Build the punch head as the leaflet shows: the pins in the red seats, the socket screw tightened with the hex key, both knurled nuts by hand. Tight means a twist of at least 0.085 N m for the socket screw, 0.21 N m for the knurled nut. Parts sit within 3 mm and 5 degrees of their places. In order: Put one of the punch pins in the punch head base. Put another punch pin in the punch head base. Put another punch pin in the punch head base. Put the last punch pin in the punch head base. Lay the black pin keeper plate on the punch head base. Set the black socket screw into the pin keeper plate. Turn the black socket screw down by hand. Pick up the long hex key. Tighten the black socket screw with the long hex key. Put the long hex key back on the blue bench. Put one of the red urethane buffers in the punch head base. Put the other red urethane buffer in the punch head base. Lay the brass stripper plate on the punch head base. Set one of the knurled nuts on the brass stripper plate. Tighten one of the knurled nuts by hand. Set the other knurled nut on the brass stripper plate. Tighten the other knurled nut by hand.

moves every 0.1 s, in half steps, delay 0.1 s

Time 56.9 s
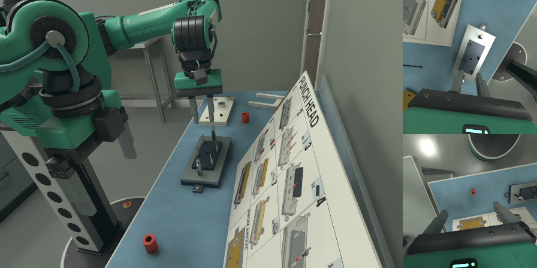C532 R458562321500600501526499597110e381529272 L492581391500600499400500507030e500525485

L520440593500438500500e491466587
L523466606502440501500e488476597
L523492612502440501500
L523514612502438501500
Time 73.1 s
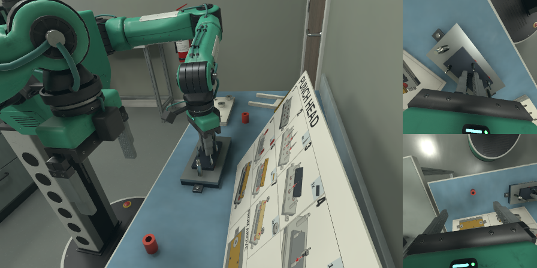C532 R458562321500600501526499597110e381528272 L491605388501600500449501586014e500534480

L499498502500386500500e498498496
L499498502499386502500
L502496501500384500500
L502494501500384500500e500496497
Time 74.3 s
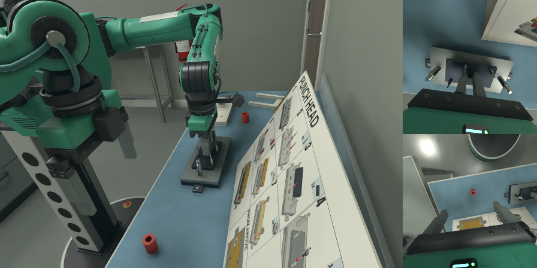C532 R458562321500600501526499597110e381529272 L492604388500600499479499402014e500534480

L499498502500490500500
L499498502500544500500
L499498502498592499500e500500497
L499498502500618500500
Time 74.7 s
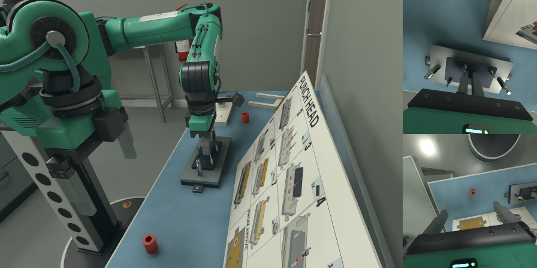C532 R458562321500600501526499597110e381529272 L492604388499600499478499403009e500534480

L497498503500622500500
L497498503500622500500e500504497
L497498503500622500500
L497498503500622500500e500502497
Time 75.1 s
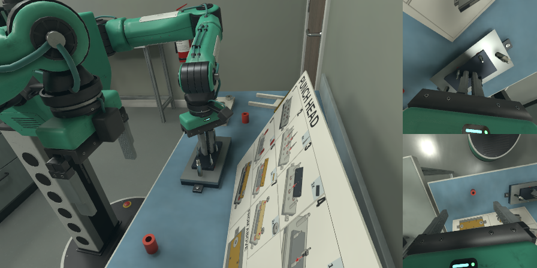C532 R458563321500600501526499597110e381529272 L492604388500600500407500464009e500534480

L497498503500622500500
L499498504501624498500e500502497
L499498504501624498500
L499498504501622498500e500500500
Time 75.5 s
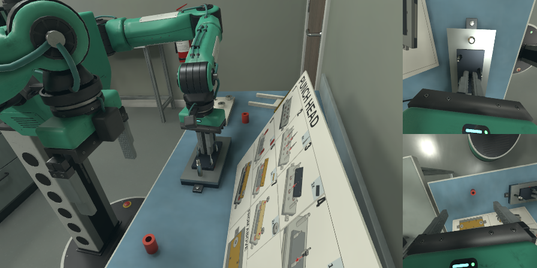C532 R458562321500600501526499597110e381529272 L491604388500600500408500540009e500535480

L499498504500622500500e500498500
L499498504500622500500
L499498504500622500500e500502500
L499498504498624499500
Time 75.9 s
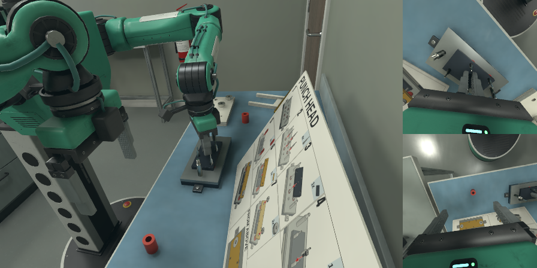C532 R458562321500600501526499597110e381528272 L491604388501600499484501599009e500535480

L502498504498624499500e500500503
L502498504500622500500
L500498503500622500500e500500500
L500498503500622500500
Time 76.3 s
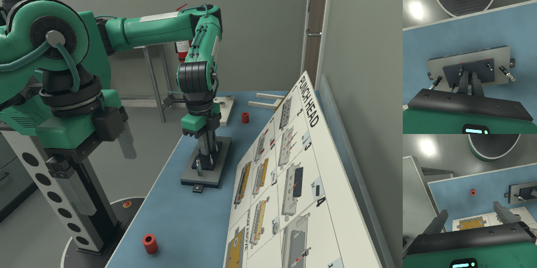C532 R458562321500600501526499597110e381528272 L491605388501600499559501581009e500535481

L500498503498614499500e500502500
L500498503498574499500
hold
hold
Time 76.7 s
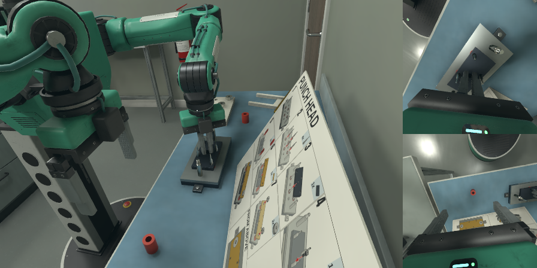C532 R458562321500600501526499597110e381528272 L491605388500600498598500518009e500535481

hold
L500498503500496500510
L499498502500486500505
L499498502500448500500
L497498503500410500500e500498494
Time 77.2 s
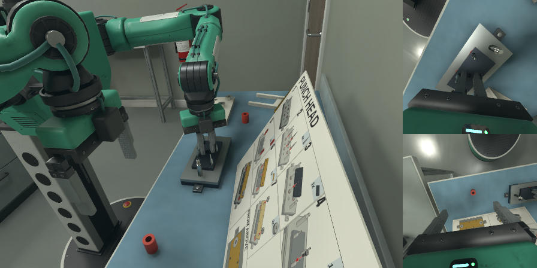C532 R458562321500600501526499597110e381528272 L492605388500600498598500522014e500535481

L497498503500390500500
L497498500500386500500e500498494
L497500500500384500500
L499498502501384498500e498498493
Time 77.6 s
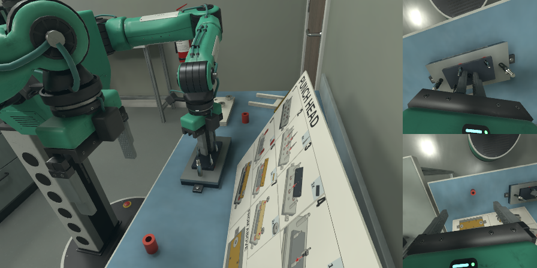C532 R458562321500600501526499597110e381528272 L491605388501600498559501581014e500535481

L497498503500386500500
L499496502500386500500
L500496500498384499500e500494494
L499500502500384500500
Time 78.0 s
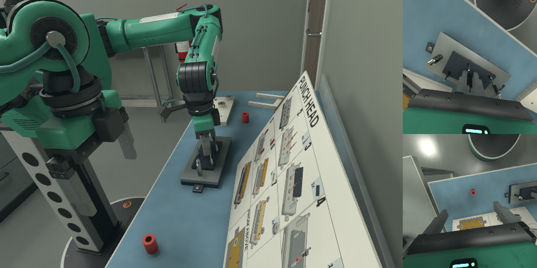C532 R458562321500600501526499597110e381530272 L491604388501600499479501598014e500535480

L499498502500386500500
L499500502500386500500e500504494
L499498502500384500500
L499498502500384500500
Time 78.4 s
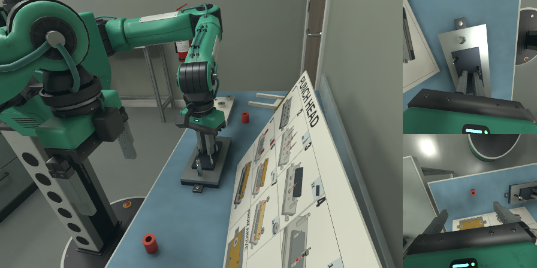C532 R458562321500600501526499597110e381529272 L491605388501600500414501550014e500534480

L499498502500386500500e500502497
L500498503498386499500
L500498503498384499500e500498500
L499498504499384502500
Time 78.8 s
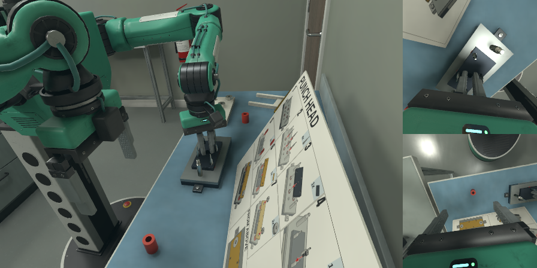C532 R458562321500600501526499597110e381529272 L492604388500600500405500470014e500534480

L499498502499384502500e500500500
L499498502500388500500
L499498502500410500500
L497498503500434500487e500500500
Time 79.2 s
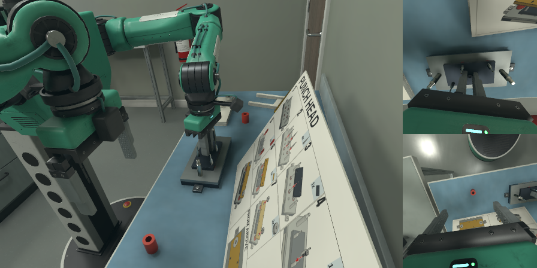C532 R458562321500600501526499597110e381528272 L492604388500600500459499409014e500534480

L499498504500462500500
L499498502498490499500
L499498502498544499500
L499498502500594500500e500504497
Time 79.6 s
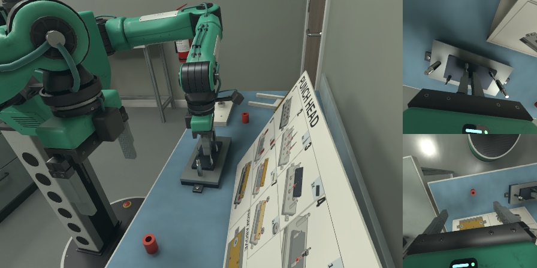C532 R458562321500600501526499597110e381528272 L492604388500600499488499401009e500534480

L499498502500618500500
L497498503500620500500e500502494
L497498503500622500500
L497498503500622500500e500500494
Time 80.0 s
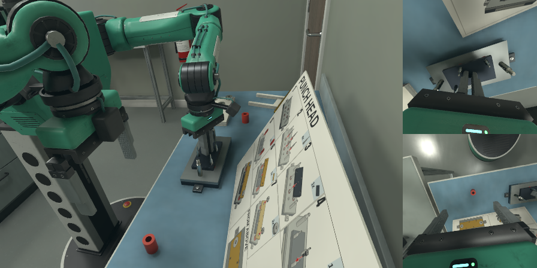C532 R458562321500600501526499597110e381528272 L492605388500600499423499436009e500534480

L497498503500622500500
L497498503501622498500
L497498503501622498500e498498499
L499498504500622500500
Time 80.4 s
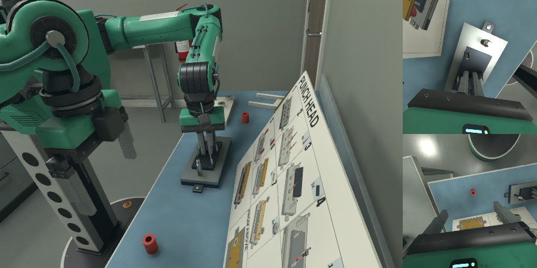C532 R458562321500600501526499597110e381528272 L491605388500600500402500519009e500535480

L499498504500624500500e500500503
L499498504500624500500
L499498504501622498500e500496497
L499498504500622497500
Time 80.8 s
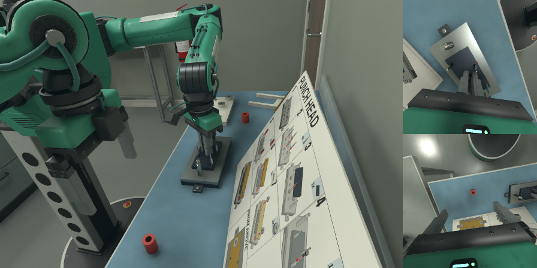C532 R458562321500600501526499597110e381529272 L491605388501600500453501589009e500534480

L499498504500622500500
L499498504500622500500e500500503
L499498504500622500500
L500498503500622500500
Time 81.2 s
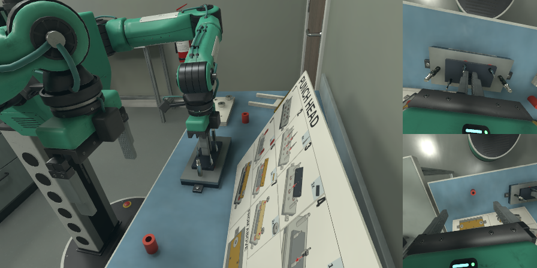C532 R458562321500600501526499597110e381529272 L491605388501600499539501592009e500534481

L500498503500622500500e500502500
L500498503500614500500
L500498503498574499500
hold
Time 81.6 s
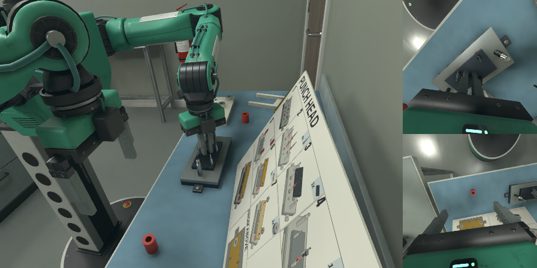C532 R458562321500600501526499597110e381529272 L491605388501600498592500539009e500535481

L500498503500504500500
hold
hold
L500498503500496500510
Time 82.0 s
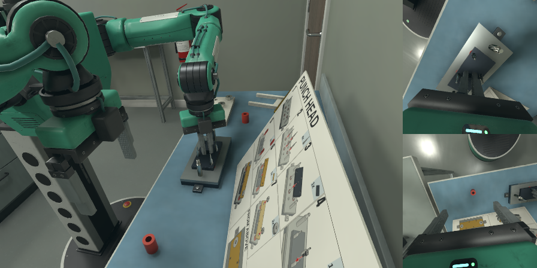C532 R458562321500600501526499597110e381529272 L491605388500600498598500517009e500535481

L500498503500486500505
L497498503500448500500
L496498502498410499500e500498497
L496498502498390499500
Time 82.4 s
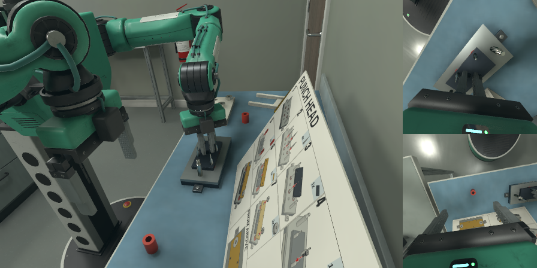C532 R458562321500600501526499597110e381529272 L492605388501600498594500533014e500535481

L497498500500386500500e500498494
L499498502500384500500
L499498502500384500500e500500494
L497498503500384500500
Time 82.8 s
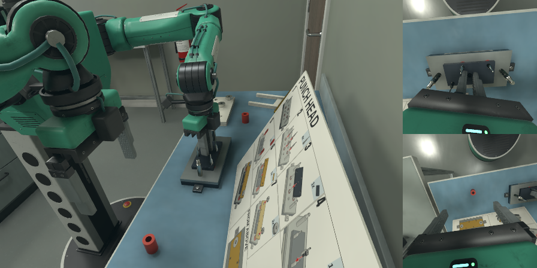C532 R458562321500600501526499597110e381528272 L491604388502600499540501591014e500534481

L499498502500384500500e500500494
L499498502500384500500
L499498502500386500500e498498496
L499498502500386500500
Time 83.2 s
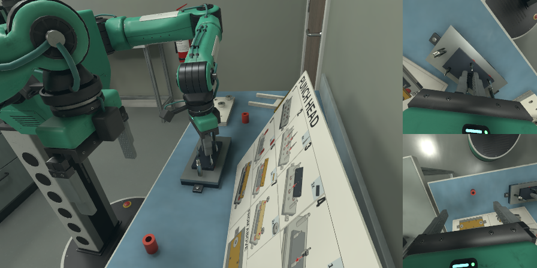C532 R458562321500600501526499597110e381528272 L491604388501600500459501591014e500535480

L499496502500386500500
L500494500498384499500e500496497
L499500502498384499500
L499500502500384500500
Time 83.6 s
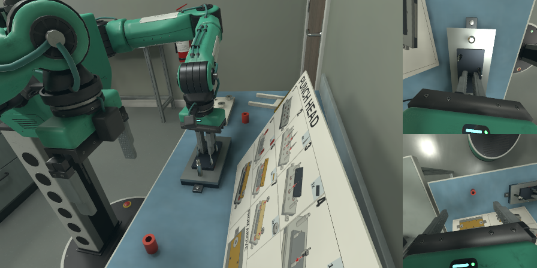C532 R458562321500600501526499597110e381529272 L491604388501600500409501541014e500534480

L499500502499386502500e500500497
L500498503499386502500
L499496504500384500500
L499498504500384500500
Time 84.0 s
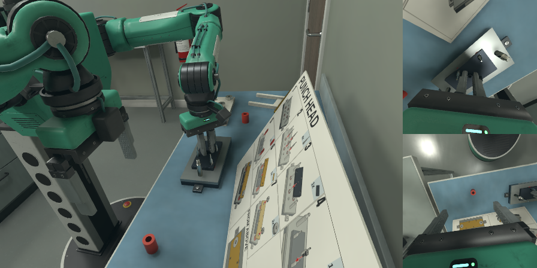C532 R458562321500600501526499597110e381529272 L492605388500600500413500450014e500534480

L499498502500388500500e500498500
L499498502500410500500
L499498502498434499486
L497500503498462499500
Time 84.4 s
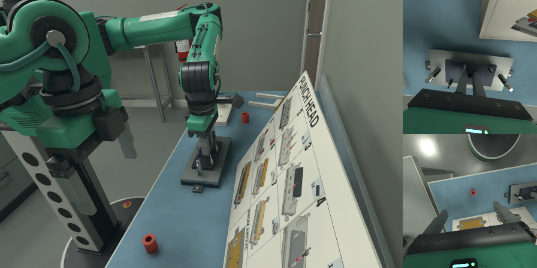C532 R458562321500600501526499597110e381529272 L492604388499600500473499404014e500533480

L499498504500490500500
L497498503500544500500
L497498503500592500500e500500497
L497498503500618500500
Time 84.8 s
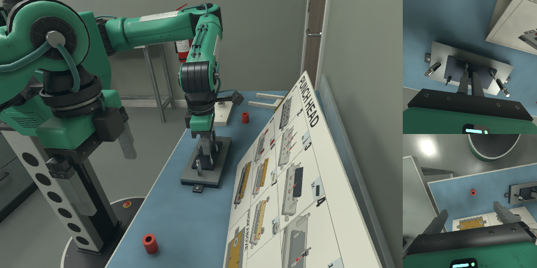C532 R458562321500600501526499597110e381529272 L492604388500600499477499403009e500534480

L497498503500622500500
L497498503500622500500e500504494
L497498503500622500500
L497498503501624498500e500500494
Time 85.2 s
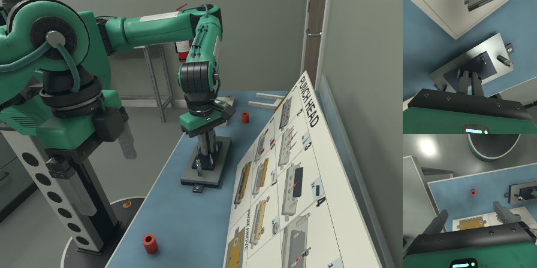C532 R458562321500600501526499597110e381528272 L492604388500600499411500454009e500534480

L497498503501622498500
L497498503501622498500e500500497
L499498504500622500500
L499498504501622498500e498498499
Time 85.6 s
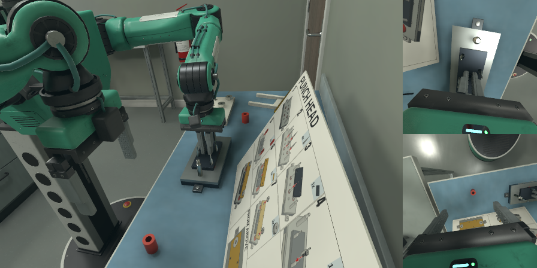C532 R458562321500600501526499597110e381528272 L491604388501600500408501540009e500535480

L499498504501622498500
L499498504501624498500e500500500
L499498504500622500500
L499498504500622500500e500498500
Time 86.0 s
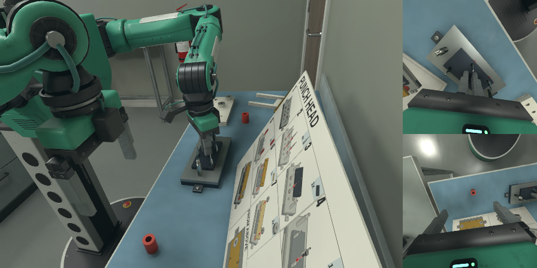C532 R458562321500600501526499597110e381529272 L491605388501600499474501596009e500535480

L499498504500622500500
L499498504500622500500
L500498503500622500500e500502500
L500498503501622498500
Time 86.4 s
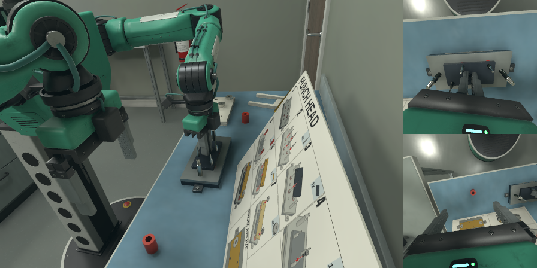C532 R458562321500600501526499597110e381529272 L491605388501600498558501581009e500535481

L500498503501614498500
L500498503500574500500e500502500
hold
hold
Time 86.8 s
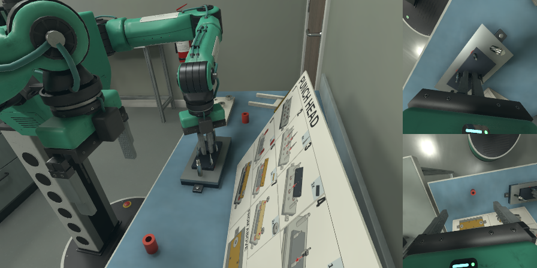C532 R458562321500600501526499597110e381529272 L491605388501600498598500520009e500535481

L500498503500500500500
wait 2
L500498503498500499510
L499498502498500499505
hold
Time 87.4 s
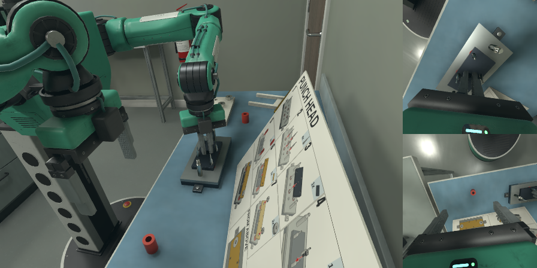C532 R458562321500600501526499597110e381529272 L491605388501600498598500518017e500535481

L497498503
hold
hold
hold
L499482502
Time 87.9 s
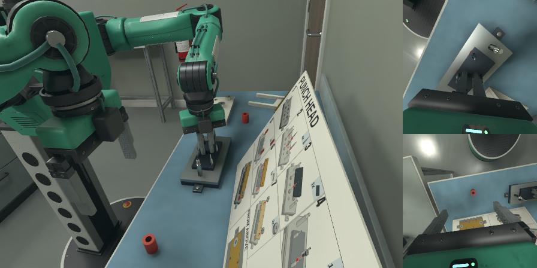C532 R458562321500600501526499597110e381529272 L491605388501600498598499518014e500535481

L499460502500498500500
L505432504500488500500
L513414506500474500504e498456506
L538416514500450500500e497454510
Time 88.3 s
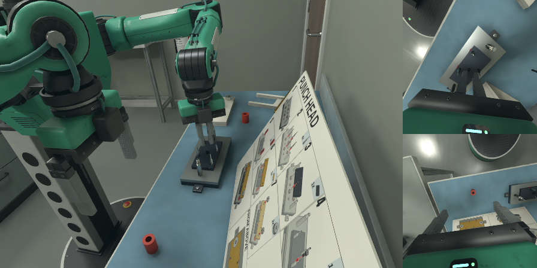C532 R458562321500600501526499597110e381529272 L492595388501600498597499523014e500531482

L561434521500428500500e497464516
L582464528502418501500e498480514
L593486530502416501500e500492513
L595508531500416500500e502508507
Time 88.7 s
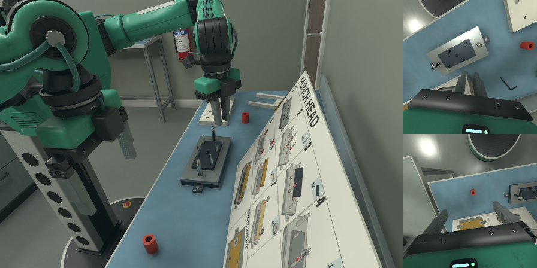C532 R458562321500600501526499597110e381529272 L506583392501600499573500568018e500523486

L593518530501416498500e502514504
L590528530501416498500e503518497
L589534528500420500500e502520494
L586542529498442499500
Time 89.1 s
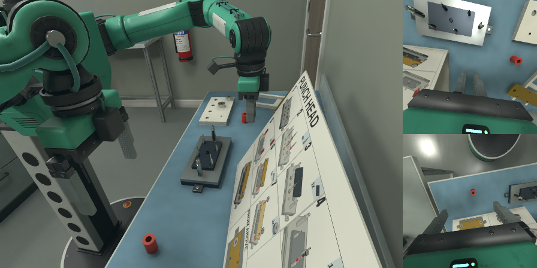C532 R458562321500600501526499597110e381529272 L526588398500600500520500598018e500525487

L584548527498468499500
L579556525500488500500
L568560522
L549554516
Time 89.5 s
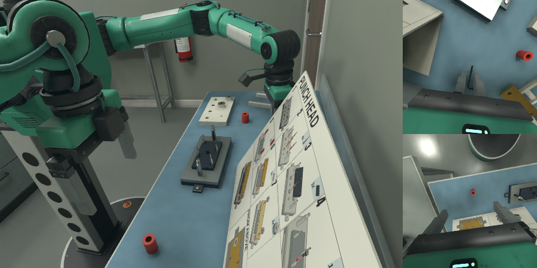C532 R458562321500600501526499597110e381529272 L544599403499600500498500600018e500532486

L531544510
L513530506
L503518503e499506489
L500508503e498500493
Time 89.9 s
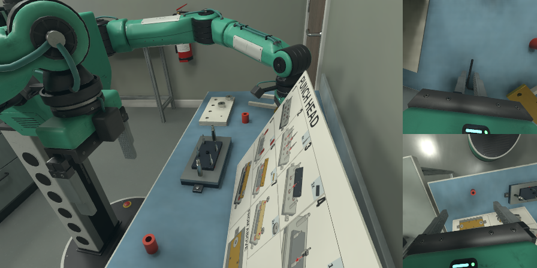C532 R458562321500600501526499597110e381529272 L550608404499600500498500600018e500538483

L499502502
hold
hold
hold
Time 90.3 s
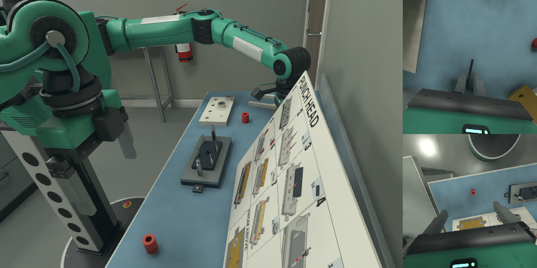C532 R458562321500600501526499597110e381529272 L550609404500600500499500600018e500538482

hold
L496502502
L496506502
L497508503
L497508503
L497508503
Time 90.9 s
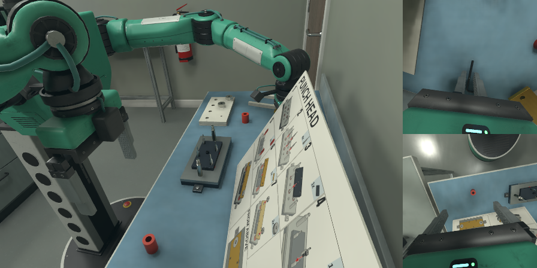C532 R458562321500600501526499597110e381529272 L550610404500600500499500600018e500539482

L497510503
L497510503
L497510503
L497510503
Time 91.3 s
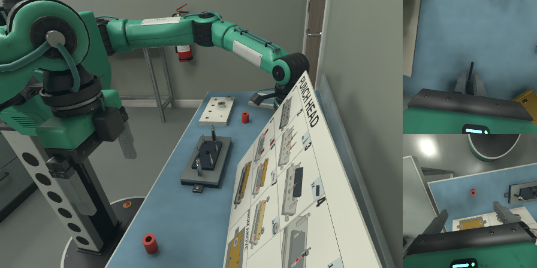C532 R458562321500600501526499597110e381529272 L550613404500600500499500600018e500540482

L499510502
L497498503
hold
L499498502
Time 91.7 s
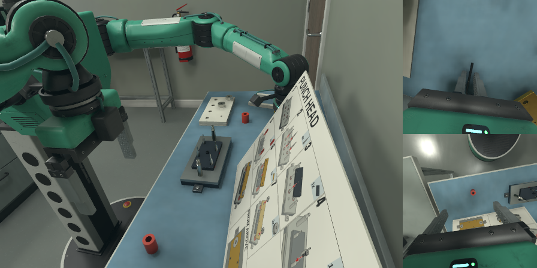C532 R458562321500600501526499597110e381528272 L550613405500600500499500600018e500541482

hold
hold
hold
L499498502500500500482
hold
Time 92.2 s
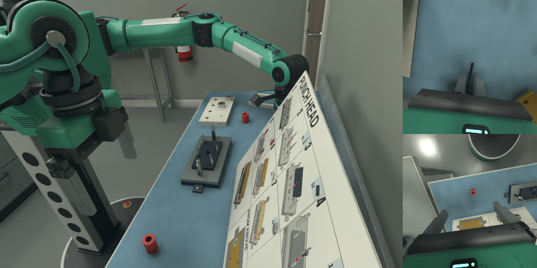C532 R458562321500600501526499597110e381529272 L550613404500600500499500600014e500541482

L497498503498500499500
hold
hold
hold
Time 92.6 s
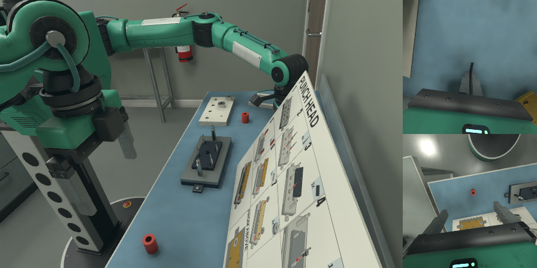C532 R458562321500600501526499597110e381529272 L550613405500600500499500600004e500541483

L499480502500494500500
R500498506500498500460 L497464503500482497500
R507498522497488500460 L492454509502456491500
R515498541494474500460 L487458512505430485500e501466511
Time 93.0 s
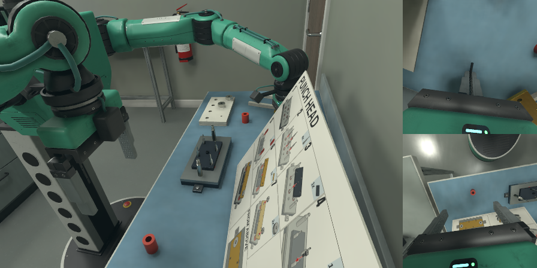C532 R458562322500600501525499597100e381528272 L550609405502600500489500599004e500539483

R521498552492448501460 L484462515507416485500e499462504
R524498555489426501460 L480468517510412485500e498466493
R525500553486414498462 L477470517512410486500e498474487
R524500552485410495500 L474472518513410488500e497476479
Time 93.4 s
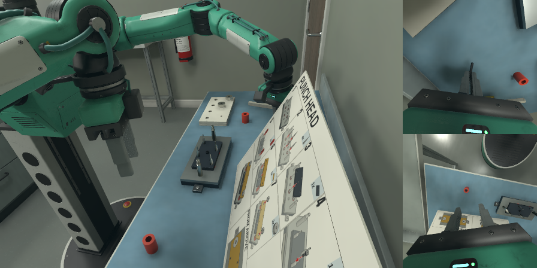C532 R462562330500600495491505599042e392527275 L547602407510599507441500581004e500531486

R524498552488410492500 L472472521515410492500
R525498551489412491500 L468474522516410493500
R527500552491412489500 L466474521518410497500
R527500555492410488500e529500512 L465476520520410498500e495492466
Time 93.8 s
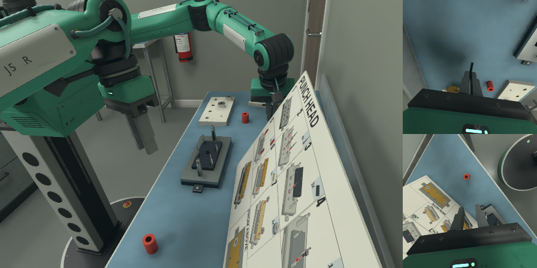C532 R468563341511599489433515573026e402526278 L541597411507597523404500528004e500527483

R526498556493410486500e521498510 L463478519517410501500
R524498558496410486500 L460476519517410504500
R525498560499410486500 L459478517516410509500
R526500562502410486500 L460480516515410510500e502512504
